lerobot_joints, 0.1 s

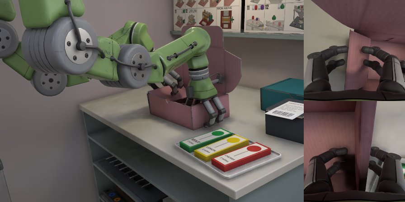R joints -20 -2 55 43 139 115 -110, 520 -46 880, 5 -3 -100, 3 -100 3, 26, tips 18 -21 131, 18 21 131, -18 21 131, -18 -20 129. L joints -5 -17 44 85 147 101 -110, 551 167 943, 48 0 -88, 10 -99 5, 28, tips 18 22 131, 18 -21 131, -18 -31 130, -18 30 131. Torso joints 790. Base. Camera -110 -805 1273, 49 82 -29, 84 -53 -12
{"right_j1.pos": -20.4, "right_j2.pos": -1.9, "right_j3.pos": 54.9, "right_j4.pos": 42.8, "right_j5.pos": 139.3, "right_j6.pos": 114.8, "right_j7.pos": -109.5, "right_grip.pos": 21, "right_thumb_x.pos": 17.9, "right_thumb_y.pos": -21.3, "right_thumb_z.pos": 130.7, "right_index_x.pos": 18.4, "right_index_y.pos": 21.0, "right_index_z.pos": 130.8, "right_middle_x.pos": -18.4, "right_middle_y.pos": 21.2, "right_middle_z.pos": 131.0, "right_ring_x.pos": -18.4, "right_ring_y.pos": -20.3, "right_ring_z.pos": 129.0, "left_j1.pos": -4.9, "left_j2.pos": -17.4, "left_j3.pos": 44.4, "left_j4.pos": 85.1, "left_j5.pos": 146.5, "left_j6.pos": 101.0, "left_j7.pos": -110.4, "left_grip.pos": 22, "left_thumb_x.pos": 18.3, "left_thumb_y.pos": 22.4, "left_thumb_z.pos": 130.7, "left_index_x.pos": 18.4, "left_index_y.pos": -21.2, "left_index_z.pos": 130.7, "left_middle_x.pos": -18.4, "left_middle_y.pos": -30.9, "left_middle_z.pos": 130.4, "left_ring_x.pos": -18.4, "left_ring_y.pos": 30.5, "left_ring_z.pos": 130.6, "t1.pos": 789.6, "forward.pos": 0.0, "left.pos": 0.0, "turn_left.pos": 0.0}

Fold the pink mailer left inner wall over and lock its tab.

{"right_j1.pos": -20.9, "right_j2.pos": -1.7, "right_j3.pos": 53.1, "right_j4.pos": 42.4, "right_j5.pos": 139.1, "right_j6.pos": 112.6, "right_j7.pos": -107.8, "right_grip.pos": 22, "right_thumb_x.pos": 17.5, "right_thumb_y.pos": -23.2, "right_thumb_z.pos": 132.5, "right_index_x.pos": 18.4, "right_index_y.pos": 20.8, "right_index_z.pos": 130.8, "right_middle_x.pos": -18.4, "right_middle_y.pos": 21.1, "right_middle_z.pos": 130.2, "right_ring_x.pos": -18.4, "right_ring_y.pos": -36.2, "right_ring_z.pos": 139.0, "left_j1.pos": -5.4, "left_j2.pos": -16.4, "left_j3.pos": 43.7, "left_j4.pos": 83.2, "left_j5.pos": 146.1, "left_j6.pos": 99.8, "left_j7.pos": -114.2, "left_grip.pos": 17, "left_thumb_x.pos": 18.3, "left_thumb_y.pos": 22.0, "left_thumb_z.pos": 129.0, "left_index_x.pos": 18.4, "left_index_y.pos": -15.2, "left_index_z.pos": 127.7, "left_middle_x.pos": -18.4, "left_middle_y.pos": -25.4, "left_middle_z.pos": 128.6, "left_ring_x.pos": -18.4, "left_ring_y.pos": 24.2, "left_ring_z.pos": 128.3, "t1.pos": 788.5, "forward.pos": 0.0, "left.pos": 0.0, "turn_left.pos": 0.0}
